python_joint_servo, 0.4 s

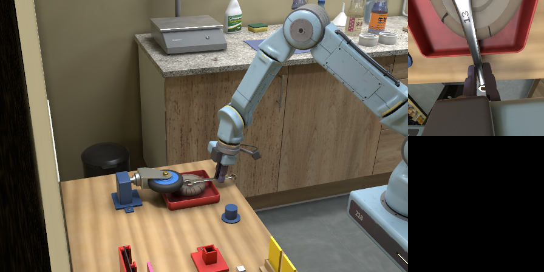R joints 46 49 3 106 15 22 -77, 459 -345 32, 20 2 -98, 13 -99 0, 12. Torso joints 546. Base. Camera 904 829 795, -28 -85 -45, -95 31 2
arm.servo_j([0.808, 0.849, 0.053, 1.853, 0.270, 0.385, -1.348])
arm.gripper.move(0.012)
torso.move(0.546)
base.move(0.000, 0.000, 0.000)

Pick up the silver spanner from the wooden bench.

arm.servo_j([0.808, 0.793, 0.043, 1.871, 0.249, 0.429, -1.349])
arm.gripper.move(0.000)
